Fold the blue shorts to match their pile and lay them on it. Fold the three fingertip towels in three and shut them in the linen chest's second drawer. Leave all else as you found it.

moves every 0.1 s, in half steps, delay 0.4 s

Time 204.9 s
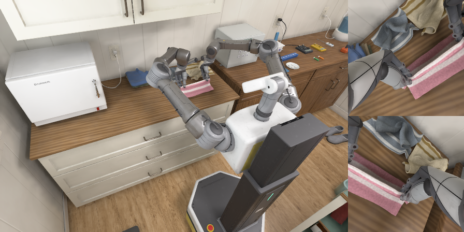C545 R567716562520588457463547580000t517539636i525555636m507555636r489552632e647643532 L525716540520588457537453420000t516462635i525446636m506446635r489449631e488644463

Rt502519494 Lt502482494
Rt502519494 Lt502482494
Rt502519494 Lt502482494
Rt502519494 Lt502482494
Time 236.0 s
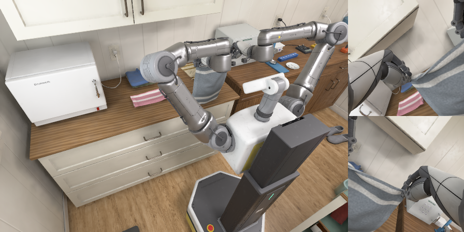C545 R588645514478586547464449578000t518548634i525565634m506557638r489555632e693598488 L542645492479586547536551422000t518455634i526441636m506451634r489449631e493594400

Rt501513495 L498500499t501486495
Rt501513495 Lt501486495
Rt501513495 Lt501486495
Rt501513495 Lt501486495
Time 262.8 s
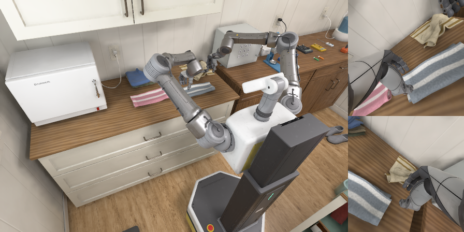C545 R575699568504600492458509590036t514525634i525577635m507577635r489577631e666628524 L530712536501600500541500409045t514480634i525419635m507418635r489418631e487627451

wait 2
R505498508502500501500 L512500503
R509498515 L525502509
R514500523503500502500 L532502513
R515500524504500500500 L534504514
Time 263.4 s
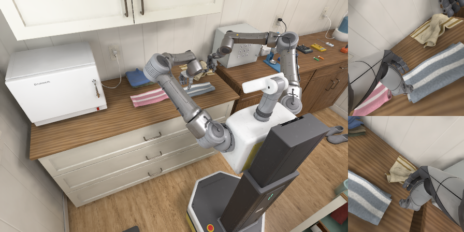C545 R575699568504600492458509590036t514525634i525577635m507577635r489577631e666628524 L531711536500600500541500409045t514480634i525419635m507418635r489418631e487627451

R515498524504500500500 L530508512
R515496524503500502500 L527510510
R517498525503500502500 L523512508
R519498526504500500500 L518514505
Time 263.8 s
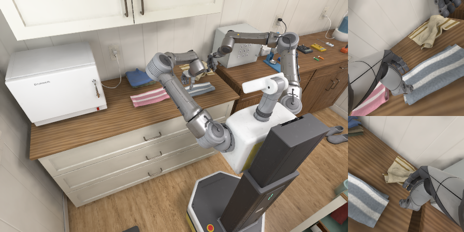C545 R577699572503600494458507591036t514525634i525577635m507577635r489577631e668629524 L536712538500600500541500409045t514480634i525419635m507418635r489418631e492627456

R517500525504500500500 L514520504
R518502523503500502500 L511524502
R518506521503500502500 L507528500
R516506520503500502500 L504532500
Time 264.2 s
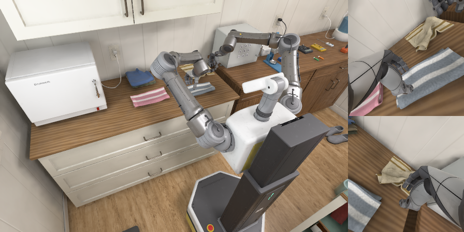C545 R581699578502600496458504591036t514525634i525577635m507577635r489577631e671631525 L542715541500600500541500409045t514480634i525419635m507418635r489418631e496629460

R515506517 L503532499
R513506513503500499500e501504503 L501526498
R507502507 L502514497
L500508496
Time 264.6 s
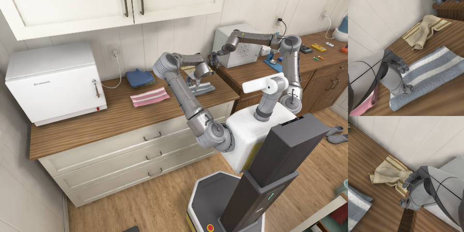C545 R584700583501600498458502591036t514525634i525577635m507577635r489577631e673633525 L544720542500600500541500409045t514480634i525419635m507418635r489418631e497631463

hold
Lt500501500
hold
Lm500500501
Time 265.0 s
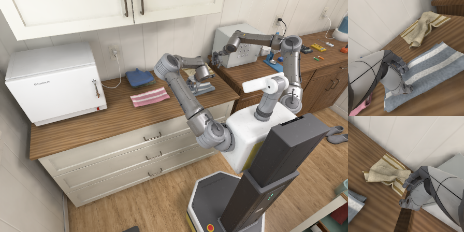C545 R587701587501600500458501591036t514525634i525577635m507577635r489577631e675633525 L544725542500600501542500409044t514479634i525419635m506419635r489418631e498634465

R497498498 Lt500501500
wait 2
R498498499 Lt500501500
hold
Lt500502500
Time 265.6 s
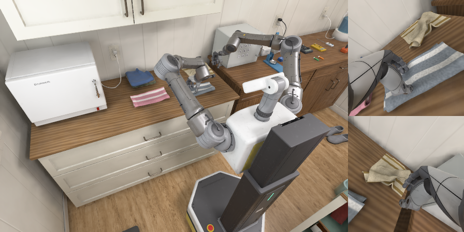C545 R587701587501600500458500591036t514525634i525577635m507577635r489577631e674634525 L544725542500600501542501409044t514479634i525419635m506419635r489418631e498634465

hold
L501506491
L505506477i501499501
L508506462e502490494
L506506454i501500500e500488493
L504506453e494494491
L500506452
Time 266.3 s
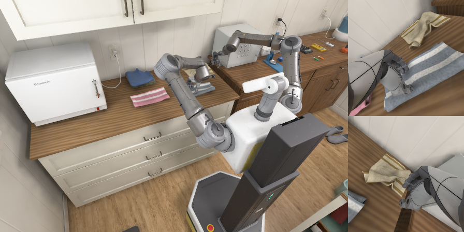C545 R587701587501600500458501591036t514525634i525577635m507577635r489577631e674634526 L545725541500600501542501409045t514479634i525418635m507418636r489418631e498634465

L494506454t499504500i500501500
L488506452
L482504450
L476506449t499504501i500501500m499501500
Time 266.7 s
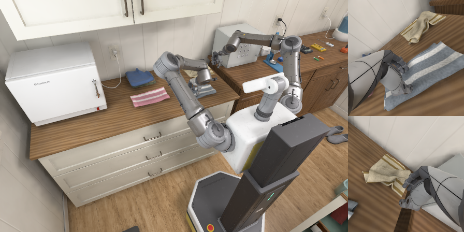C545 R587701587500600500458501591036t514525634i525577635m507577635r489577631e674634525 L546725532500600502541501409045t514478634i525418636m507418636r489418631e497630462

L470506450
L466506452m499501500
L461506456
L455506459497498501500i499500500
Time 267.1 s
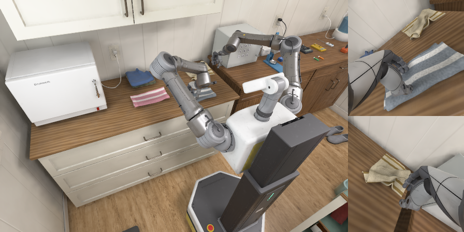C545 R587701587500600500458501591036t514525634i525577635m507577635r489577631e674634525 L543725522500600502541501409045t514480634i525419636m507418636r489418631e492627456

L453506463
L449506465e466500460
L445506467i500499500m500499500
L444506469
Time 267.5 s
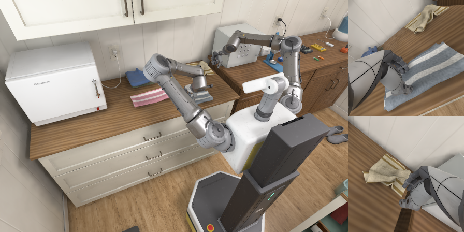C545 R587701587500600500458501591036t514525634i525577635m507577635r489577631e674634525 L535725514500600501542501409045t513480634i525420635m506419635r489418631e485627448

L443506471
L443506471i500498500
L444506472t500502500m500498501
L444504472
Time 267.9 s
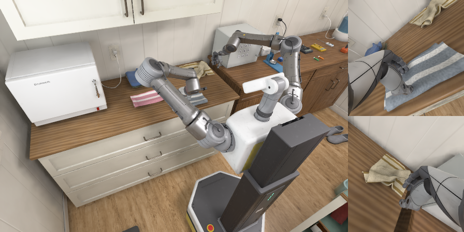C545 R587701587500600500458500591036t514525634i525577635m507577635r489577631e674634525 L524725507500600501542501409045t513481634i525420635m506420635r489418631e477626438

L443504471t500501500e476504449
L446506470
L447506471
L447506471i500498501
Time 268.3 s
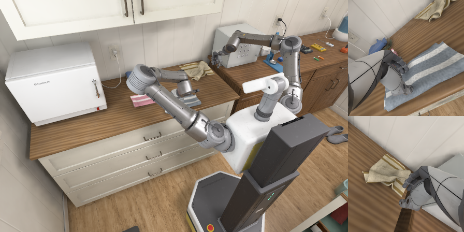C545 R587701587500600500458501591036t514525634i525577635m507577635r489577631e674634526 L513725502500600501542500409045t513481634i525419635m506419635r489418631e470628427

L446506473
L450506475m500498501
L451506473
L452506474
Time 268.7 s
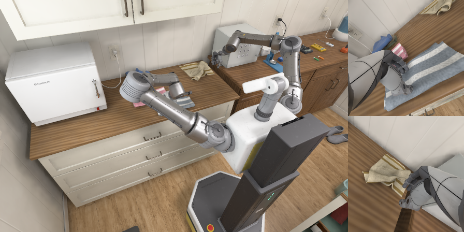C545 R587701587500600500458500591036t514525634i525577635m507577635r489577631e674634526 L503725497500600501542501409045t514480634i525419635m506419635r489418631e466628418

L453506477
L455506478m500498500e492508464
L456506476i500499500e495506466
L459506479
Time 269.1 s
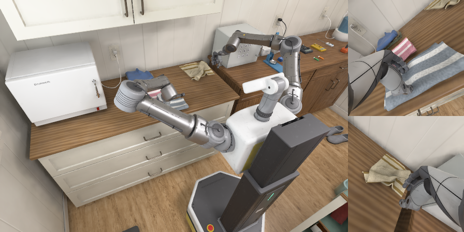C545 R587701587501600500458500591036t514525634i525577635m507577635r489577631e674634526 L491725492500600501542501409045t514480634i525419636m507419636r489418631e462632403

L461504480
L462506481
L467506484i500499500
hold
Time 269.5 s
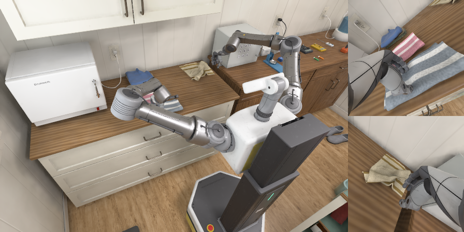C545 R587701587501600500458501591036t514525634i525577635m507577635r489577631e674634526 L483725488500600501542501409045t514480634i525419636m507418635r489418631e460634394

hold
hold
R500500500t500499500i500501500m500501500r500501500 L498480496t500498500i500502500m500502501r500503500
R499502502 L498456496t501496500i500505500m500504500r500505500
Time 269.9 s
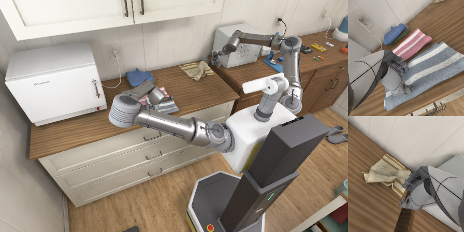C545 R587701587501600500458500591036t514525634i525577635m507577635r489577631e674634526 L477725486500600501542500409045t514480634i525419635m507418635r489418631e460635389

R498502503 L499446497t501495500m500505500r500505500
R500502504502500501500 L504450498500502500500t501496500i500505500m500506500r500505500
R501504506 L507458504500504500500t501496500i500504500
R501506506502500501500 L511468512502504501500i500502500m500501500r500505500
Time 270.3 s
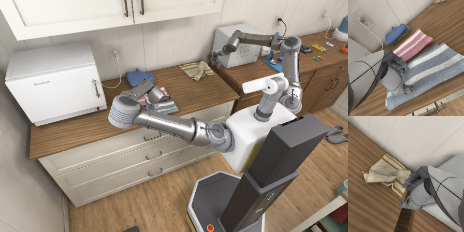C545 R587702587501600500458501591037t514525634i525577635m507577635r489578631e674634526 L476722486500600500542500409044t514479634i525419635m507419636r489420631e460635388

R500506507 L523472524502506501500t501492498i499505499m500502499r500501500e506480528
R499506509502500501500 L532474532502506501500t500499500i500501500m500501500e509474541
R499506509 L541474543502506501500t500498500i500502500m500502500
R500506507503500502500 L548474554502508501500t499503501i500498500m500500501r500499500
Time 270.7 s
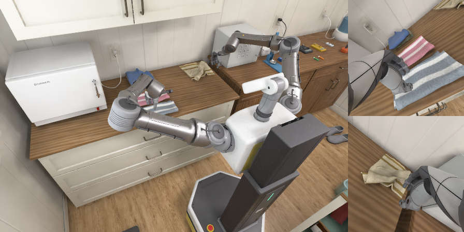C545 R586703589500600500458500591038t514524634i525577635m507578635r489578631e673635526 L477712486500600501540500408032t515474634i525426635m507425636r489425631e460634384

R499504509 L556478564502508501500
R499504509 L562480570503506499500
R499506509502500501500 L566482575504506500500m500500499e531472593
R499506509 L568484576504508500500e537474595
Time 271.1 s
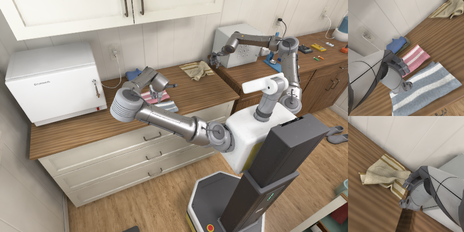C545 R585704591499600502458498591038t514524634i525577635m507578635r489578631e672636527 L486706497499600502535502406028t515471634i525428635m507427635r489426631e463628395

R500506507503500502500 L566486575504508500500
R498506506 L564492574504508500500
R496508507 L557496570503508499500
R496508507502500501500 L552496567503508499500
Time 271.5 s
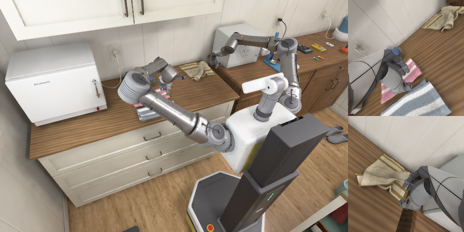C545 R585706593499600503458497591038t514524634i525577635m507578635r489578631e672637528 L498703511499600503531503405030t515472634i524426635m507426635r489426631e467623410

R498506506 L548500562504510500500e534506569
R498506506503500499500 L548500559504510500500e535508565
R497506505 L545504560502510501500e531516563
R497508505502500501500 L542506560503510499500e530522562
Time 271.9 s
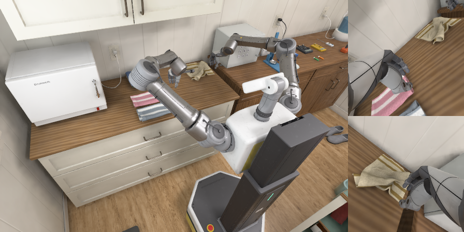C545 R584708596498600504458495591038t514524634i525577635m507578635r489578631e671639528 L511702528499600504525504403030t515472634i524426635m507426635r489426631e475621428

R497508505 L542508560504510500500
R498508503502502501500 L542508557504510500500
R498508503 L541512555503510499500
R498508503502500501500 L538512555503510499500
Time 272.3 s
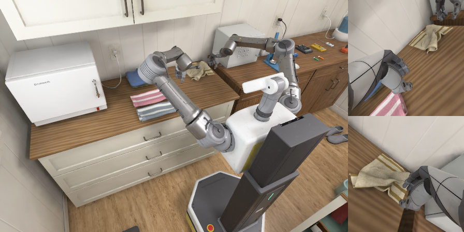C545 R584710597498600505458494591038t514524634i525577635m507578635r489578631e669640529 L522702542499600505517505402030t515472634i524426635m507426635r489426631e483622442

R498506503 L535514553503510499500
R498506503 L534514550504508500500
R497506501502500501500 L532516547504508500500
R497506501 L530516545503508499500
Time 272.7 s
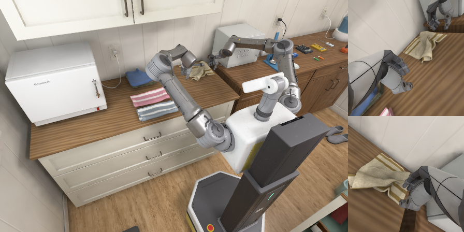C545 R583712599497600506459493591038t514524634i525577635m507578635r489578631e668641530 L531705555500600506510506401030t515472634i524426635m507426635r489426631e490628454

R499506502 L525516542503506499500
R497504501 L522516536503506499500
R498502499 L513508520
R499498497503500499500 L502502504
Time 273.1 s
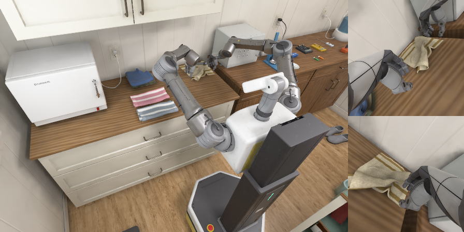C545 R583714600496600507459492591038t514524634i525577635m507578635r489578631e668642530 L539709567500600508503508400030t515472634i524426635m507426635r489426631e496635464

hold
hold
hold
L499498497
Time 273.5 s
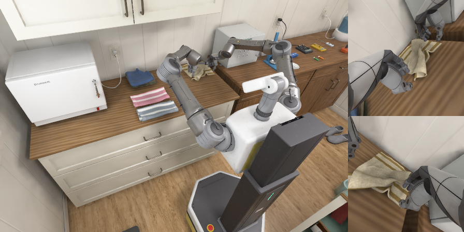C545 R582715601496600507459492591038t514524634i525577635m507578635r489578631e667643531 L543712574500600508500508400030t515472634i524426635m507426635r489426631e501642471

hold
R500498496
hold
hold
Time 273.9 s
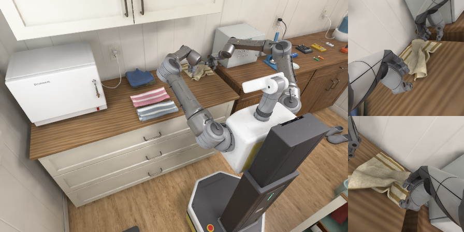C545 R582715601496600508459491591038t514524634i525577635m507578635r489578631e667643531 L543711574501600509500509400030t515472634i524426635m507426635r489426631e501641470

hold
R499498497 L500502496506502502500t501497500i500502500m500503500r500504500
R499500497500502500500 L502506494512504500500t501496500i500503500m500504500
R499500497500504500500 L503506492515504498500i500503500e496494495
R499502497500504500500 L503508492517506499500i501500500m500499500e499490494
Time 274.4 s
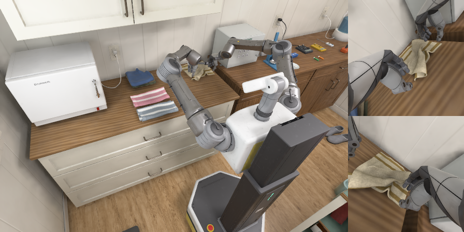C545 R583715601496600508459491591038t514524634i525577635m507578635r489578631e667643531 L543711574501600509500509400030t515472634i524426635m507426635r489426631e501641470

R501504498500504500500 L503512492519506500500t500494499i500502500m500501500e498494496
R500508500500504500500 L503514495520506498500t500499500e498498499
R498510499500504500500 L503518495520506498500t500498499i500501500m500501500
R498510499500504500500 L502520494520506498500t500503500
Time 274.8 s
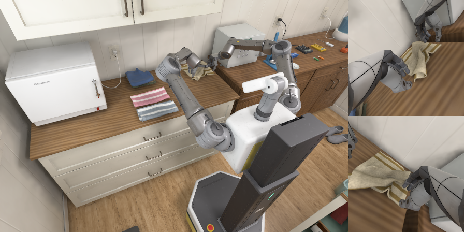C545 R583716601497600508460491591038t514524634i525577635m507578635r489578631e667643531 L544713573501598518497518402023t515469634i524429635m507430635r489429631e500639469

R499510497500504500500 L503520495520506498500
R498512496501504498500 L502522497520506498500t500502501
R497518498500506500500 L500526500517506499500i500501500
R497522501500506500500 L498524503517506499500
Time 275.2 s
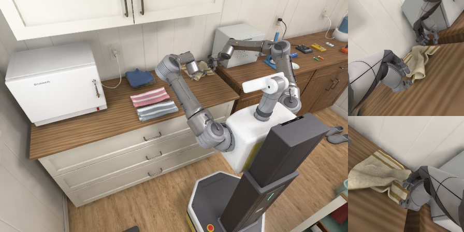C545 R583718601497600508463492593038t514524634i525577635m507578635r489578631e666643531 L545717574503595532492532406020t516466634i525430635m507430635r489429631e500637468

R500522500 L501518506513504499500m500501500
R499520497500502500500 L500514507508502498500
R500518496 L503508507
R499516497 L501506506
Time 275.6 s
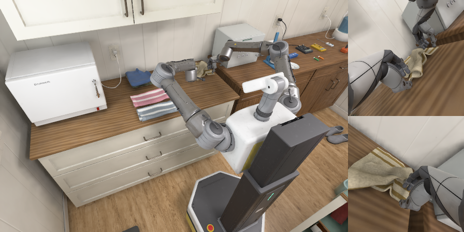C545 R582723602497600508467492594038t514524634i525577635m507578635r489578631e664645532 L545722575507589546488546412022t515468634i525431635m507430635r489430631e491651467

R501508498 L500502504
hold
hold
hold
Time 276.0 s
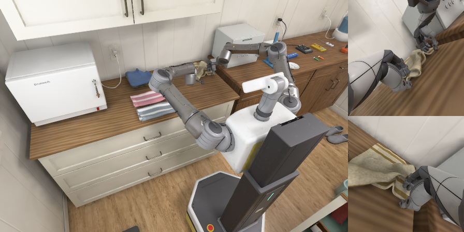C545 R582726602497600508468492594038t514524634i525577635m507578635r489578631e663646532 L546725576508587549487550414021t515468634i525431635m507431635r489430631e490655467

Rt500503500i500497500m500497500r500497500 L501500503t500497500i500502500m500503500r500504500
Rt501504500i500495500m500496500r500495500 L500502507t501496500i500503500m500504500r500505500
Ri500495500m500496500 L502502508t501496500i500503500m500504500r500505500
Rt501504500i500495500m500496500r500495500 L500502507t501496500i500504500m500504500r500505500
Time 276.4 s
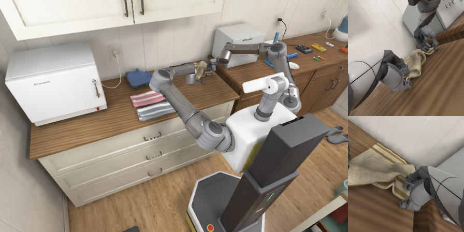C545 R582726602497600507468492594037t514524634i525577635m507578635r489578631e663647533 L546725577508587549487550414020t516467634i525431635m507431635r489430631e490656468

Ri500495500m500496500r500495500 L501502506t501496500m500504500r500505500
Rt501505500i500495500m500496500 L501502506i500504500m500504500r500505500
Ri500495500m500496500r500495500 L501504506t501497500i500504500m500505500r500506500
Rt501506500i500495500m500496500r500495500 L501504506t500497500i500504500m500505500r500506500
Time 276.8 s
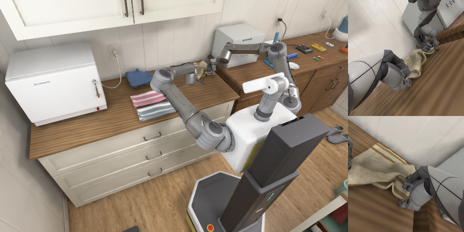C545 R582726602497600507468492594032t514525634i525573635m507574635r489573631e663647533 L546725579508587549487550414013t516463634i525434635m507435635r489435631e491656469

Rt501507500i500494500m500496500r500495500 Lt500497500i500504500m500505500r500506500
Ri500494500m500496500r500495500 L499502502t500497501i500504500m500505500r500506500
Rt501508499i500494499m500496500r500495500 Li500505500m500506499
R500508500t501508499i500494499m500495500r500495500 Lt500501500i500506500m500507499
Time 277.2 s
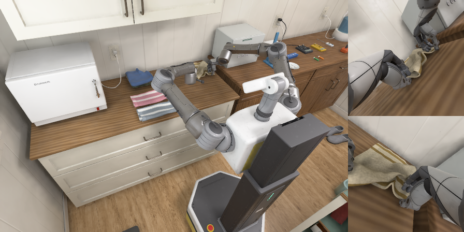C545 R582726601497600507468492594026t514526635i525566636m507568635r489567631e663647533 L546726580508587549487550414002t517458634i525439635m507441635r489442632e493657470

Rt501508500i500494500r500495500 Li499507499m500503498
Rm500495500r500495500 Lt501496499m499504498
Rt501507500i500495500m500495501r500495500 Lt501490498i498505498m499505498
Rt502510499i500494499m500495500r500495500 Lt502484496i498507497m499507497
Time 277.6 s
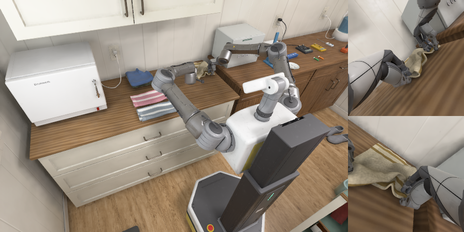C545 R582726601497600507468492594015t515530635i525559635m507563635r489560631e663647533 L546726580508587549487550414000t517458635i526442637m507442637r489448632e493657470

Rt502510499m500495500r500495500 Lt502482494i498510496
Rt502509499m500494500 Lt502482493m500508496
Rt502510499 Lt502483494
Rt501508498i499498499m500498499 Lt502483494
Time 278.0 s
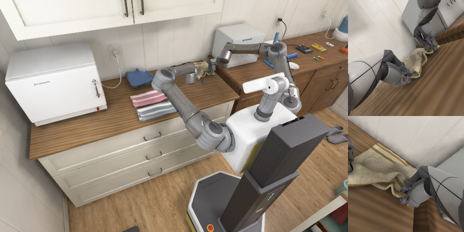C545 R582726601497600507468492594005t516535635i525554636m507557636r489554631e663647533 L546726580508587549487550414000t517457635i525442637m506443637r489448632e493657470

Rt502515496i498494498m499497498 Lt502483494
R501504498t503521494i497491497m499495497 L499498497t502483494
R501494498t503522493i497490496m499494497 L499492494t502483494
R501484498t503521493e495490497 L497484493t502483494
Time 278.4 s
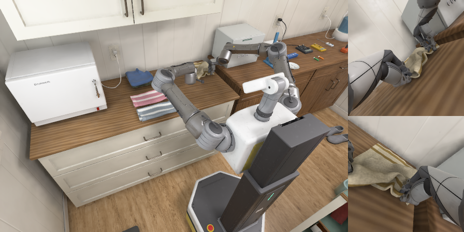C545 R582726602497600508468492594002t516536636i526553635m507555636r489551631e663647533 L546726580508587549487550414000t517456635i526442637m507443637r489448632e493657470

R502474494t502521493 L499478490t502483494
R502468489503500499500t502520493 L500474486t502483494
R503470488504500500500t502520493 L499474483499498502500t502483494
R502474485t502520493 L497476482497496501500t502483494
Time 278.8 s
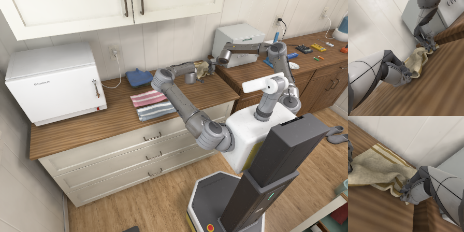C545 R582726602497600507468492594000t516538636i526553636m506555636r489551631e663646532 L546725580508587549488550414000t517456635i526442637m507443637r489448632e493656470

R504476483503498502500t502520493 L496476481496496500500t502483494
R506478480503498502500t502520493 L494476480496496500500t502483494e504470493
R505478477t502520493 L496480476497496501500t502483494e504472493
R505480477503500499500t502520493 L496482476497496501500t502483494e501476491
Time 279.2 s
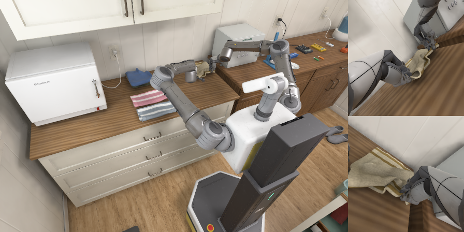C545 R583719600497599510468490594000t516538636i526553636m506555636r489551631e665641530 L546720577506587548489549413000t517456635i526442637m507443637r489448632e492651468

R504486479503498499500t502520493 L493484477497498501500t502483494e498482492
R501490484502498501500t502520493 L495488482497498501500t502483494e499488494
R501494491t502520493 Lt502483494
Rt502520493 Lt502483494
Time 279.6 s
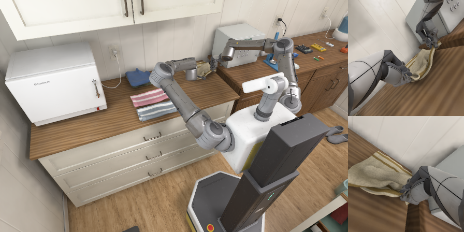C545 R584715596496599512467488594000t516538636i526554636m506555636r489551631e667638529 L545716573505588547491547412000t517456635i526442637m507443637r489448632e491646466

Rt502520493 Lt502483494
Rt502520493 Lt502483494
Rt502520493 L499496497t502483494
R498484492503500499500t502520493 L497484493t502483494
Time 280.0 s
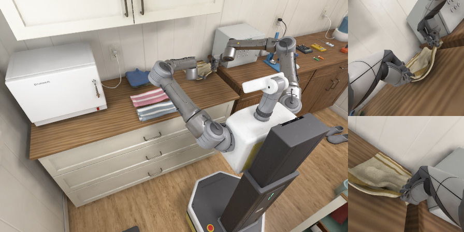C545 R585714594495599513466486593000t516538636i526554636m506555636r489551631e669636528 L544714571504589545492545411000t517456635i526442637m507443637r489448632e491643464

R497470486506500502500t502520493 L492470490t502483494
R496460483506500502500t502520493 L489460484500498500500t502483494
R497458482506498502500t502520493 L490458482498496499500t502483494
R498458480506498502500t502520493 L492458483t502483494
R497456479508498503500t502520493 L490458482499498502500t502483494
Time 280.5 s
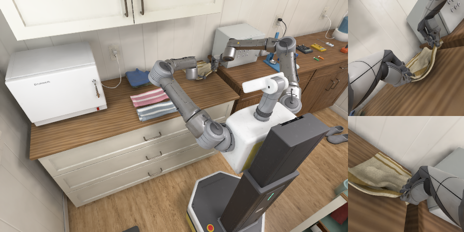C545 R585713594495599513466486593000t516538636i526554636m506555636r489551631e670635527 L544713571504589545492545411000t517456635i526442637m507443637r489448632e490642463

R496456476508498503500t502520493 L491456477499496502500t502483494
R497454475508498503500t502520493 L492454476t502483494
R497452472507498504500t502520493 L492454476498498499500t502483494
R498454470508498503500t502520493 L490452475498496499500t502483494
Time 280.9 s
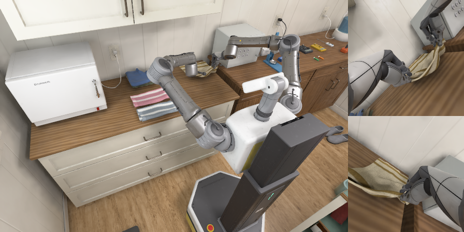C545 R584703590493598519466480592000t516539635i526554636m506555636r489551631e673630524 L541703567503589545494545411000t517456635i526442637m507443637r489448632e489633458

R499456468508498503500t502520493e506476483 L492454471t502483494
R499452468508498503500t502520493e506476483 L491454470500496500500t502483494
R498452466508498503500t502520493 L492452469500496500500t502483494
R499454461508498503500t502520493 L494454465500496500500t502483494e499470468
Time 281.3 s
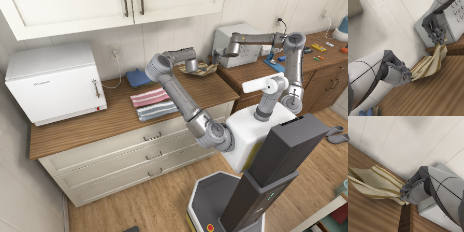C545 R583693585490596525465473590000t516539635i526554636m506555636r489551631e677625520 L539693563502590544496544410000t517456635i526442637m507443637r489448632e489625452

R502456459508498503500t502520494 L496456462500496500500t502483494e497472467
R502456456508498503500t502520494 L498456458502496501500t502483494e494476465
R501456453508498503500t502520494 L499456457t502483494e492478464
R502456452510496504500t502519493 L500456452503496499500t502483494e493478462
